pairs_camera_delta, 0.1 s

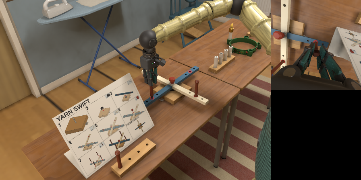R 78 -50 1323, 8 79 61, -76 45 -48, 18. Base. Camera 959, -9 -79 -61

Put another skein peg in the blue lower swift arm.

position x=+1 y=+1 z=+2 grip=-18 | base forward=+0 left=+0 turn_left=+0.0
